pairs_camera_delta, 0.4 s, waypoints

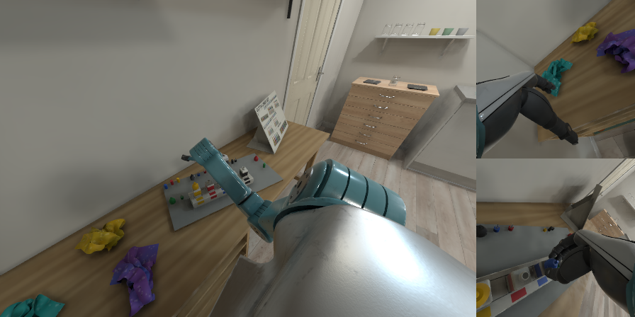R -75 71 691, 0 79 61, 42 -56 72, 19, tips 15 31 124, 24 65 125, 7 64 125. L -352 415 209, 5 81 59, 86 26 -43, 96, tips 15 12 123, 21 -106 124, 4 -106 125. Base. Head -60 38. Camera 1370, 0 -79 -61

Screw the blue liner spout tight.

R: position x=+0 y=+0 z=+0 rotation rx=+0.0 ry=-5.2 rz=-4.1 grip=+4 thumb thumb_x=+0 thumb_y=-2 thumb_z=-1 index index_x=+0 index_y=+3 index_z=+0 middle middle_x=+0 middle_y=+3 middle_z=+0 | L: position x=+0 y=+0 z=+0 | base forward=+0 left=+0 turn_left=+0.0
